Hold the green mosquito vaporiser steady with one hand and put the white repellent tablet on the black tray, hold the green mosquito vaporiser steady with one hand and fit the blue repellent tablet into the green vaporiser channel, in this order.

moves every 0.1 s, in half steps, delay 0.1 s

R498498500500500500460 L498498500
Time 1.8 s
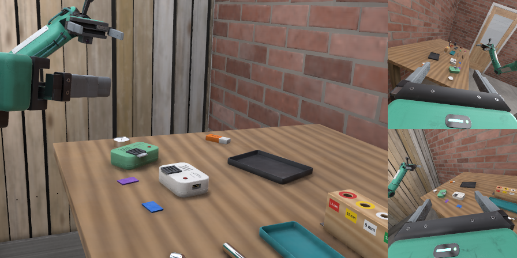C516 R469526371540516590591500460110e380579307 L445523552556509418419486443110e342569568

R499502508498496500460 L501502490502500500500
R504508524494490501460 L508508477506498503500
R508514541490484501460 L516516461510496505500
R511520553486478503463 L521522452512496505500
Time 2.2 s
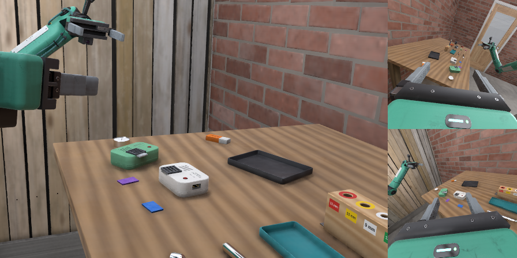C516 R470528376534520592594500466047e384576306 L447525548557513419420486441110e342570568

R512524563484472503500 L524526440513496507500
R513526572482468502500 L529530430515496509500
R515528576480468502500 L531532427517494510500
R517528576478468502500e589468532 L531534423519494510500e525502490
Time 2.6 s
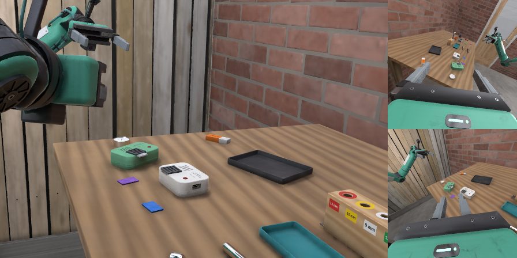C516 R474534391513533594599499487030e399569306 L453531534559525423423488438110e344570567

R517528576478466500500 L531534423519494510500
R517528576480466500500 L531532423517494510500
R515528576480468498500 L529532424517494510500
R515528576480468496500 L529534422517494512500
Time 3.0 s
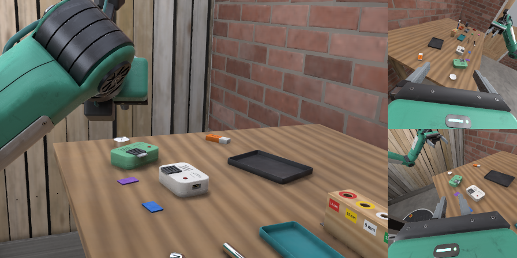C516 R478541407490547588599499512030e417564317 L460539517559540430426492433110e351569565

R517528574480468494500 L531532425517494512500e550498479
R517528574480468494500 L531532425517494512500e557498473
R519528572481468492500 L531534425517496512500e557498469
R519526572481468492500 L529532422517496512500
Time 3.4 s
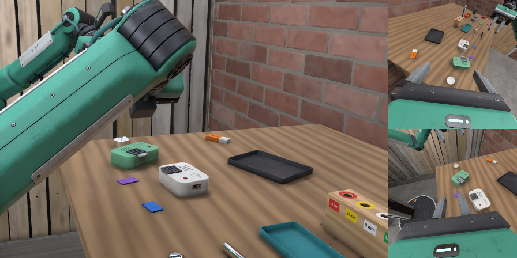C516 R482547423472559576593499536030e432559333 L467547501558553438430494429110e361569560

R519526574481468490500e559460584 L529532424517494512500
R519526572483468488500e555450577 L529532426517494512500
R520526570483468488500e552442573 L527530430515494511500
R520526568485470489500e547440575 L524528432513494511500
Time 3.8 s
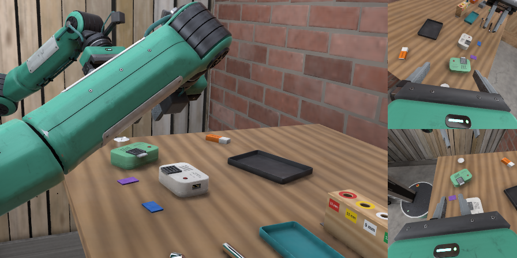C516 R487554438460570559582499558030e444549350 L473554485555565448433497426110e374567552

R518524562487472489500e538442570 L521528442513496509500
R517524556487474489500e530446567 L519528450511496507500
R514526547489480489500e524460566 L514528461509496507500
R510530541491482491500 L511530469506498505500
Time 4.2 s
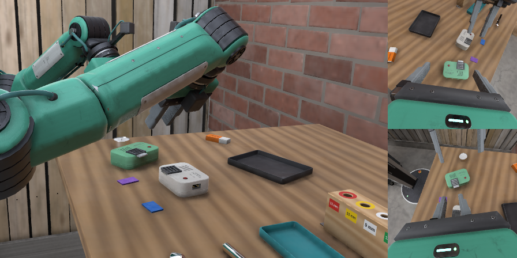C516 R491560450455578543569500572030e451539363 L477560474552573455435499424110e382567544

R507532531495488493500 L508528479504500502500
R505532516496494496500 L501526490502500502500
R501522506498498498500 L498518496
hold
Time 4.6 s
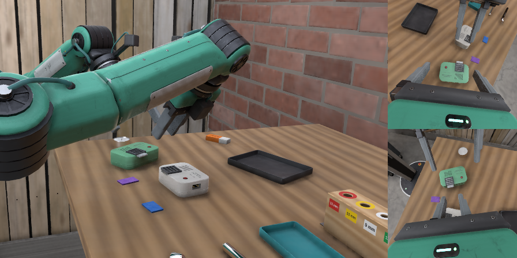C516 R493567454455581538564500577030e451538370 L479566471551574457435500424110e382568542

R498500500
hold
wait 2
R496496500
R494494499 L496496500
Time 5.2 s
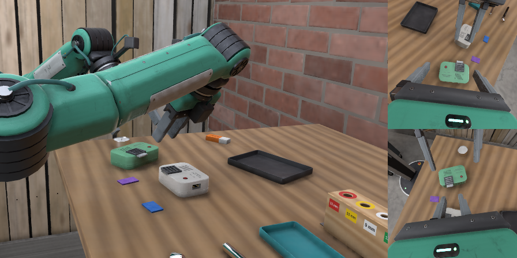C516 R493567455455581538564500576030e451538370 L479566471551574456435500424110e382568542

hold
hold
hold
R494506501500498500500 L490514499500498500500
R489514505 L482530498502494500500
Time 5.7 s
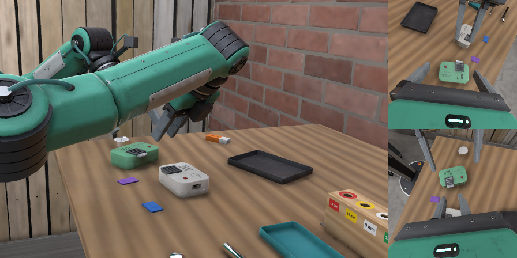C516 R492567454455581538564500577030e451539370 L478566471551574457435500424110e382568542

R485522507500496500500 L480544494502494498500
R483524506500496500500 L489546493500496498500
R483526506500496500500 L499546492
R485524507500496500500 L505540490500498500500
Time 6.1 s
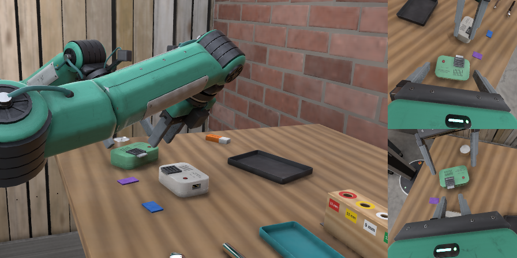C516 R490571456454581537562500578030e450541370 L476575470553574459438500421110e377573542

R485522507 L509530491
R485520507500498500500 L507520493500500500460
R489518505 L502510496500500500460
R491514505 L498504498500500500460
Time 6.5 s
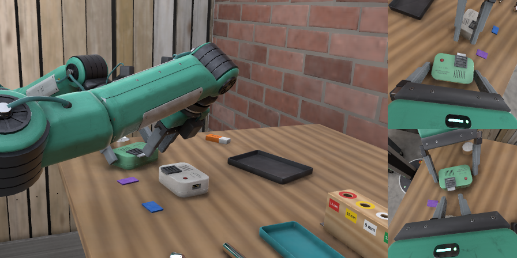C516 R487576457453581536561500579030e449544371 L477581468553574459439500421096e377575540

R492512503 L498502500500500500490
R494508503 L498502500500500500490
R496504502 L498502500500500500490
hold
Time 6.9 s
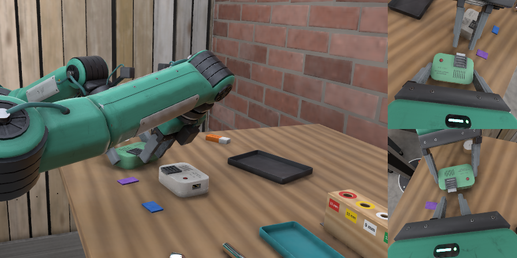C516 R486579458453581536561500579030e449545371 L477581468553574459439500421096e377575540

hold
hold
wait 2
R493502505500498498500
R487506511
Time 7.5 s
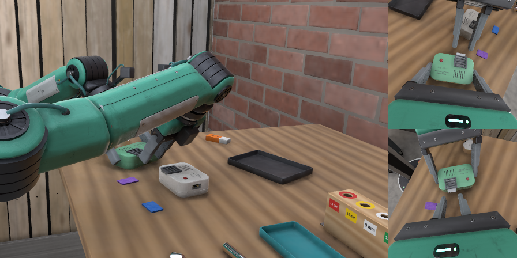C516 R486579458453581536561500579030e449545371 L477581468553574459439500421096e377575540

R485506513
R487504509
hold
hold
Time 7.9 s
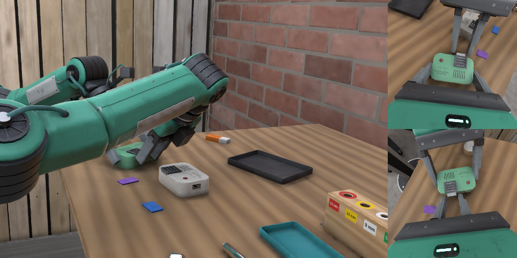C516 R483581460453581535560500580030e448546371 L477581468553574459439500421096e377575540

hold
R498498500500500500470
hold
hold
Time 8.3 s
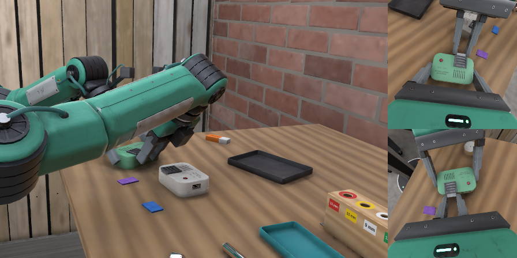C516 R483581460453581535560500580021e448546371 L477581468553574459439500421096e377575540

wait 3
R505498494
R513496489
R518496484
R520498484
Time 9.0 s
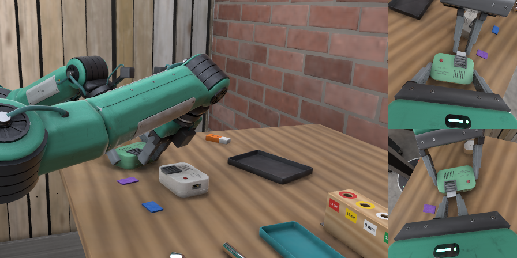C516 R485580459453581535560500580021e449545371 L477581468553574459439500421096e377575540

R520498484
R515494487
R511480489
R507464493
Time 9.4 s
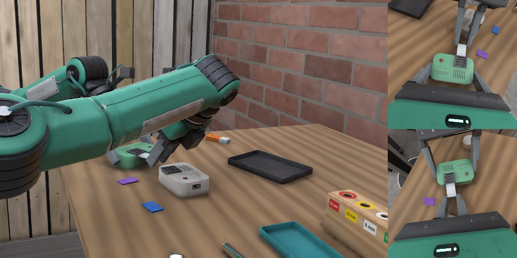C516 R489580456453581535560500580021e450543371 L477581468553574459439500421096e377575540

R506450499500506500500
R510446503500514500500
R520456506500524500500
R527474509498532500500
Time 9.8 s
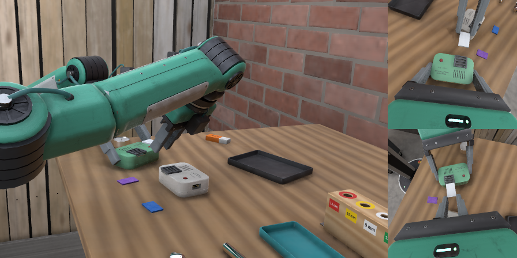C516 R492570456456581538565500576021e451539370 L477581468553574459439500421096e377575540

R531490509498536500500
R531496511500538498500
R531498511500540498500
R533498511498540500500
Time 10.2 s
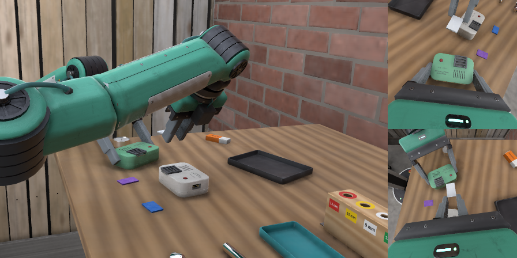C516 R499568458468582548583500556021e451540367 L477581468553574459439500421096e377575540

R533500509498538500500
R531500509498538498500
R531500507498538498500
R533500507500538500500e498508504
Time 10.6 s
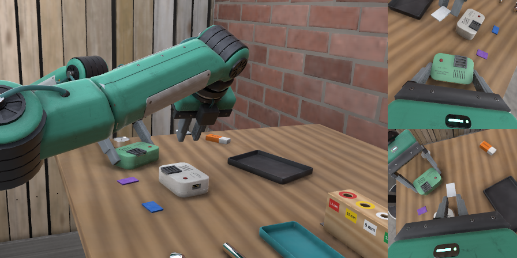C516 R506568460482582554595500531021e451540366 L477581468553574459439500421096e377575540

R533500507500538500500
R533500509498538498500
R533498507498538498500
R531498507498538500500
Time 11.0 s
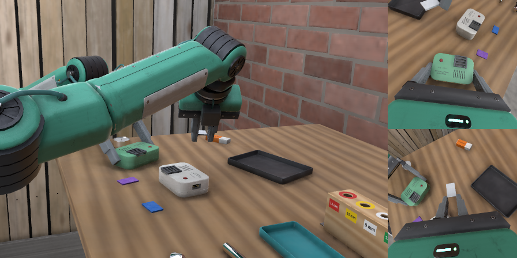C516 R514569461498583556600500504021e450541366 L477581468553574459439500421096e377575540

R532500505498538500500
R534500505498538500500
R534500505498540500500
R534500505498540500500
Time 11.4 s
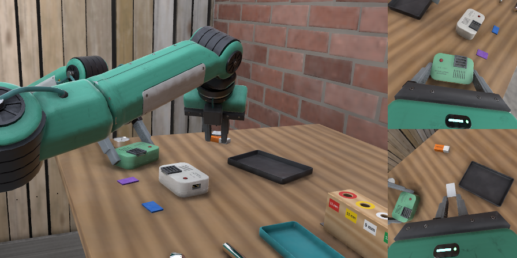C516 R521569462513583554597501476021e451540367 L477581468553574459439500421096e377575540

R532500505498538500500
R532500505498538500500
R532498505498538500500
R532498503500538500500
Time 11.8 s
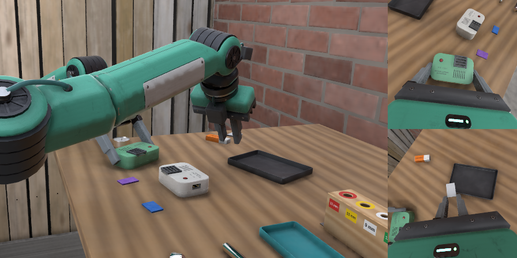C516 R528569463527584547587501450021e451538371 L477581468553574459439500421096e377575540

R532498503500538500500
R532500503498538500500
R530500503498538500500
R528502503498536500500e500494542
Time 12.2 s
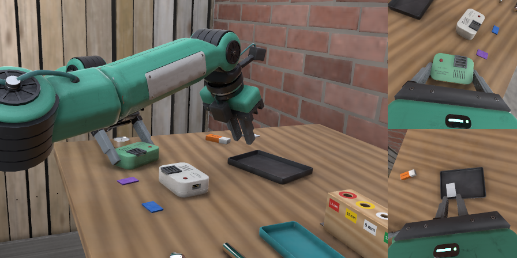C516 R535569464538584538570501429021e452536376 L477581468553574459439500421096e377575540

R526504502498534500500
R522506500498530500500
R518508500498526500500
R514514501500522500500
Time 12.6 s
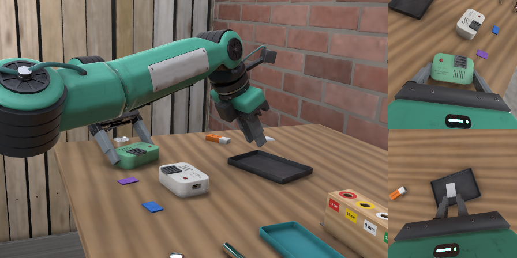C516 R541571464545585527551500414021e452534383 L477581468553574459439500421096e377575540

R512522501500516500500
R506526501500510500500
R502518498
hold
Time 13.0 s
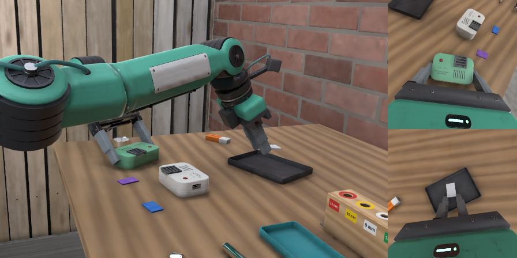C516 R544576465548585522542500409021e452535387 L477581468553574459439500421096e377575540

hold
R496498500
hold
hold
R498500500497500506500
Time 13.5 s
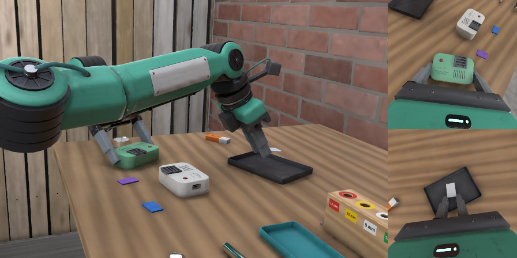C516 R543576465548585522542500409021e451535386 L477581468553574459439500421096e377575540

R498504502495500512500
R497510506493500513500
R495516506493498515500
R494524503493498513500
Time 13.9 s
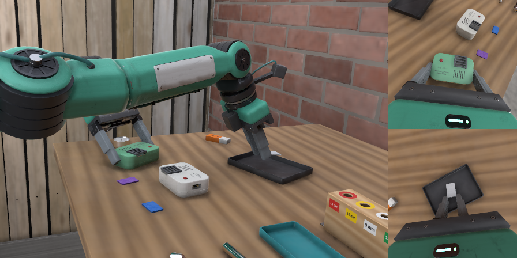C516 R544579465539590519543500410021e451531395 L477581468553574459439500421096e377575540

R496526502495500508500
R496524500
R496516498500500502513
R496508498
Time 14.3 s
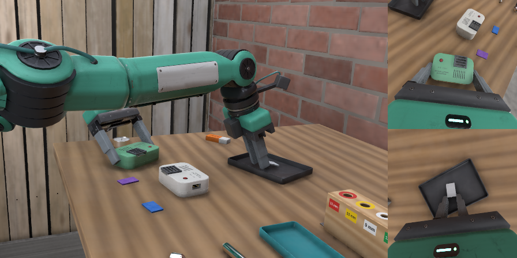C516 R543584466535592517543500410024e450531399 L477581468553574459439500421096e377575540

R498502498500500500500
hold
hold
hold
R496480500
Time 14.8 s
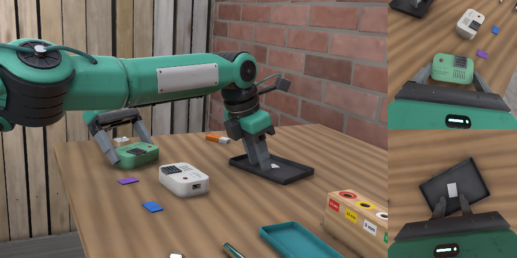C516 R544584466535592516543500410034e450530400 L477581468553574459439500421096e377575540

R494456497500498500500
R489432491500492498500
R482426480502484498500
R473436469504474498500
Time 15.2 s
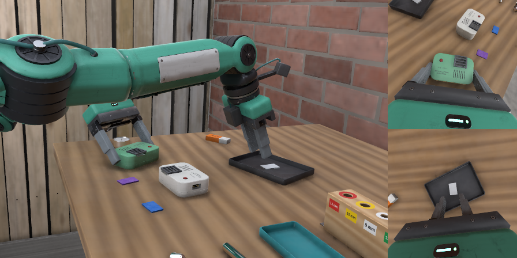C516 R542573464535592519548500412034e452528393 L477581468553574459439500421096e377575540

R467456463504466496500
R464478458504462496500
R462492458504460496500
R461498460504460498500
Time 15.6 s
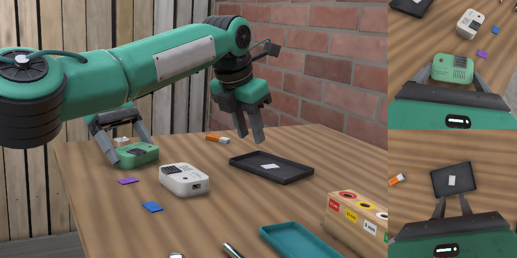C516 R535567456531590530569500427034e453533374 L477581468553574459439500421096e377575540

R459500460504460498500e491528441
R459500460504460498500e489528445
R459502460504460498500
R459500460504460498500
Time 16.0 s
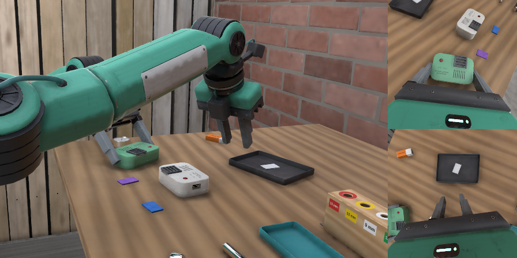C516 R527567448523589540586500450034e451538361 L477581468553574459439500421096e377575540

R459498460504460498500
R460500458504460498500
R460500458506460499500
R460500458506462501500
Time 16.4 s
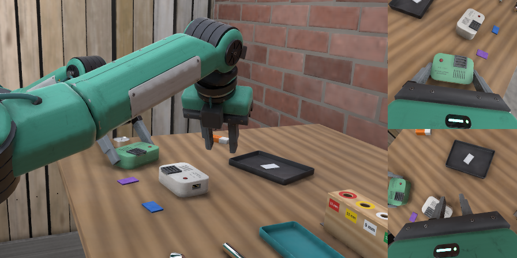C516 R518567439512587548597500476034e448541350 L477581468553574459439500421096e377575540

R460500458504462500500
R458500460504460500500
R458498458506460501500
R458498458506462501500
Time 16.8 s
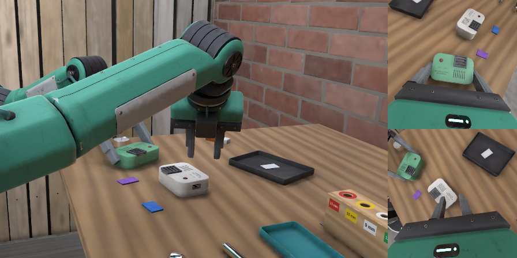C516 R510567430498585552600500504034e444542341 L477581468553574459439500421096e377575540

R458500458504462500500
R458500458504460502500
R460500458504462502500
R462506458504464502500
